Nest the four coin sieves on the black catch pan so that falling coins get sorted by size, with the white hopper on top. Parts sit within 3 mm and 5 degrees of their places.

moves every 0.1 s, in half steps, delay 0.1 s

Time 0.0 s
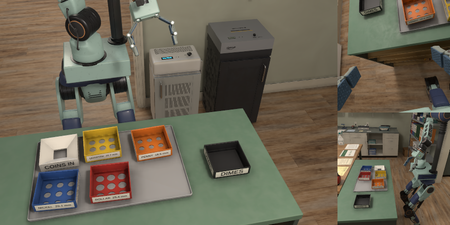C540 R494659524531580448407514467138e393565572

hold
B500502500
B498507500
B497514500
B495522500
B494527500
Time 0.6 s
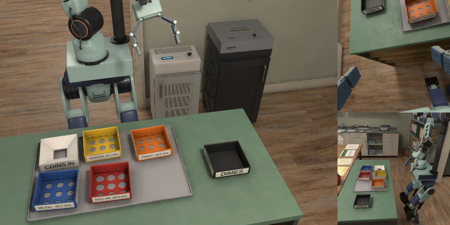C540 R499659526531580448407515467138e398565574

B493531499
B493532499
B493533500
B493532500
B494529500
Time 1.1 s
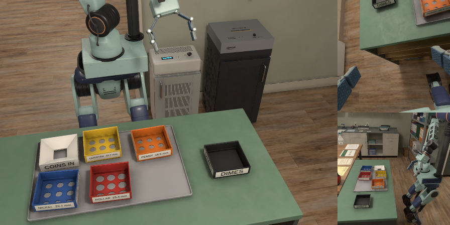C540 R515659534531580448407514467138e415565582

B495524500
B496518500
B497511500
hold
hold
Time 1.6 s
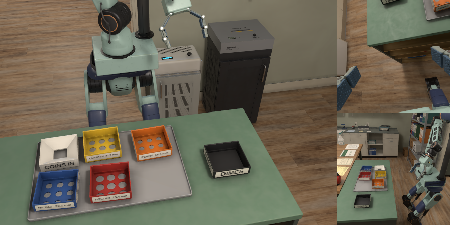C540 R523659538531580448407514467138e423565586

hold
hold
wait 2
R500500498
R502504494504504498500
R505510484508510496500
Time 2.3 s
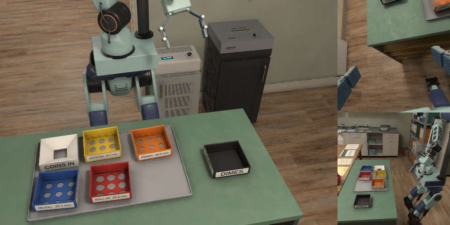C540 R523659537531580449406515468138e423565586

R510516469514514491500
R511522453519522485500
R510524435521530481500
R507526415523536477500
R500528392522544471500
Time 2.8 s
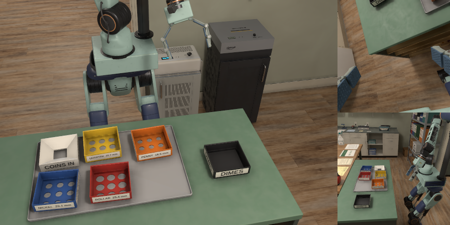C540 R525665522531584456406533495138e433562583

R483526367518554465500
R457522340514562461500
R423518314508568460500
R376516293498578458500
R339516301496588458500
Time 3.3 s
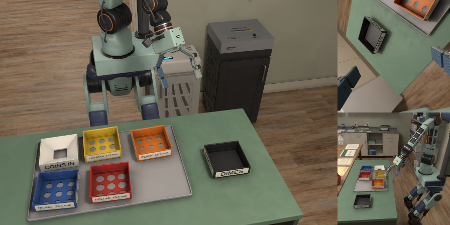C540 R504673472530576443445563555138e449561571

R360524362506590458500
R420530430518580457500
R466534474524570459500
R486540493526566458500
R494542498526566460500
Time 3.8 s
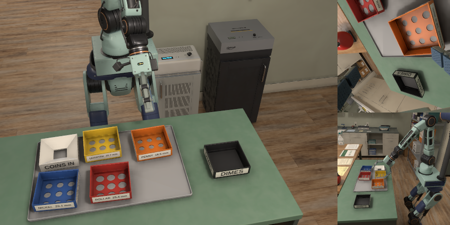C540 R489682458518579441521556580138e458562559

R500542504526564462500
R502540506524562465500
R500538506522560469500e512510469
R502536508520556471500e508508471
R501536510520558469500
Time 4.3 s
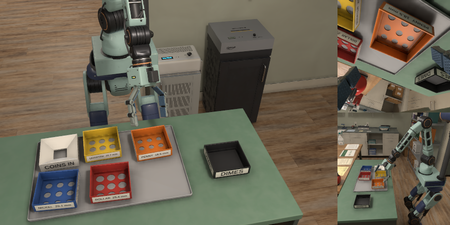C540 R489693460513586450576524560138e463565551

R502532508519550475500
R502526508515544479500
R502522508513538483500
R502518508511530485500
R502514504507522490500
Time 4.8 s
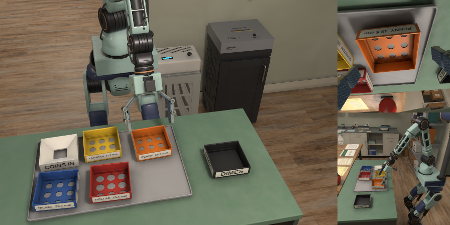C540 R489699462511589456595504532138e466567545

R500510504506516494500e497504490
hold
R498502500
R500500500500500500500
R500500500
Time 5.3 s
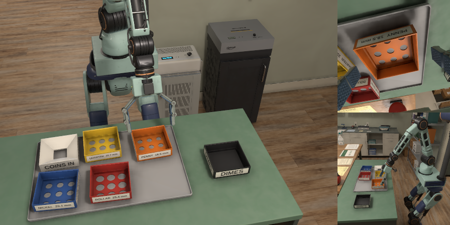C540 R489700462511590458597500525138e466568544

hold
R500504498
R493516490
R489528483500500498500
R495536480
R501538480
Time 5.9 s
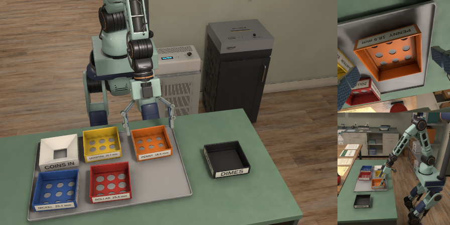C540 R488705459511590458597499525138e466570538

R505530486
R504520492
R502510496
hold
hold
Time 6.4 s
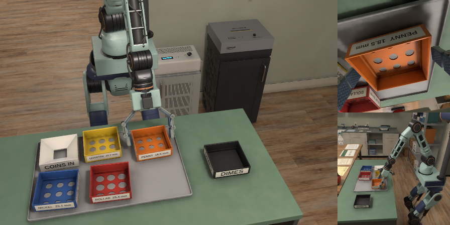C540 R489711457511590458597499525138e468573533

R500498500500502500466
hold
hold
hold
hold
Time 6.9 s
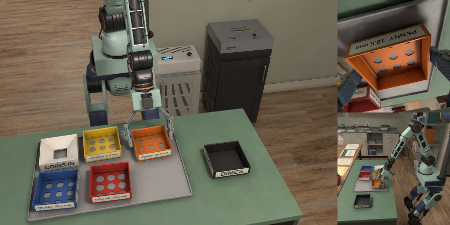C540 R489710457511590458597499524120e468573533

hold
hold
hold
R500480500
R502458500
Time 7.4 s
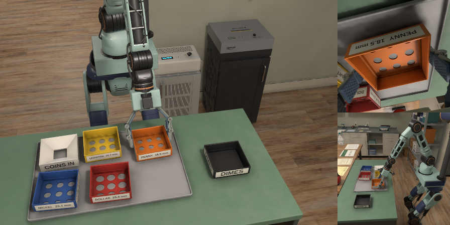C540 R489710457511590458597499524119e468572534

R516434499
R536424494
R563436488
R587458483
R601476480500502500500
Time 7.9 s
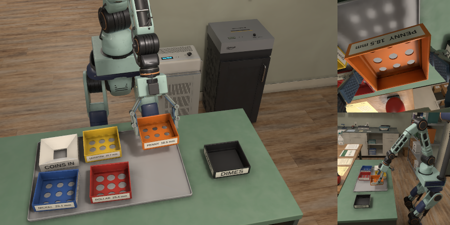C540 R502692454511590458597499524119e471569544

R605486482
R605490482498504498500
R605492480
R605492482498502498500
R601492482500502500500
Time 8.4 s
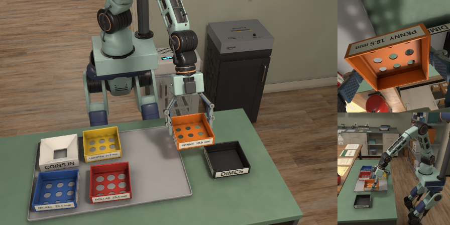C540 R530690449510590457598499521119e487576542

R593492483
R583494485
R565494488
R546494491
R522496495
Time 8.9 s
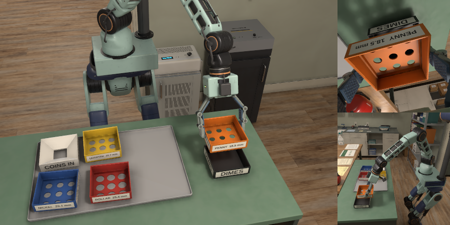C540 R550688445509590457598500520119e498584539

R506500500
hold
R500498500
R500500498
R499512486500502500500
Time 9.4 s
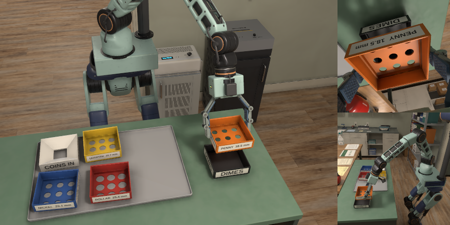C540 R552688445509590457598499520119e498585538

R499526474
R500540472502502500500
R501546478502502500500
R501540486
R502532494
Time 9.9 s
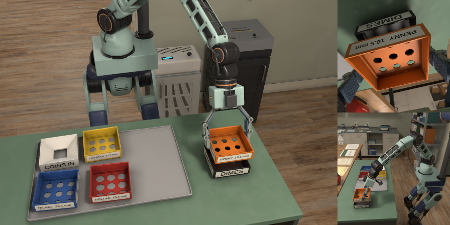C540 R551698439508591458598499518119e502592532

R500522500
R500518500
R500514500
R500512500
R500508500
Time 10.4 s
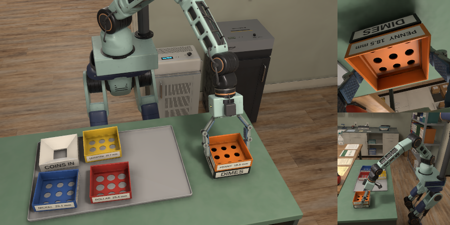C540 R551703439508590458598499518119e503594531

hold
hold
hold
R500502500502502500519
hold
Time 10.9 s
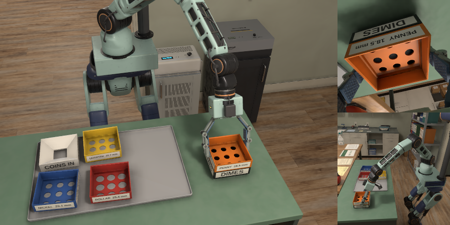C540 R552703439508590458598499518119e504594531

hold
hold
hold
hold
R500488500
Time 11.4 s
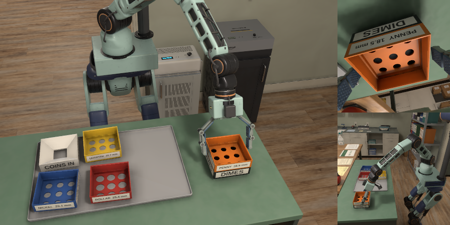C540 R551704439508591458598499517138e504594531

R500468500
R488450497
R465438492
R437448485
R413472481500500500500
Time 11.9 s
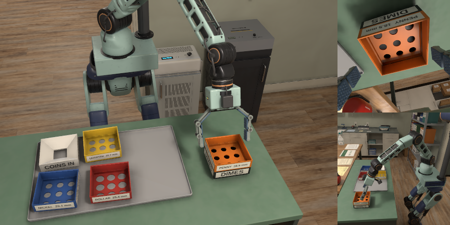C540 R544691437508590458598499517138e496587533

R403496477
R398506476498500500500
R399508478498502500500
R397510478498502500500
R399510478498502500500
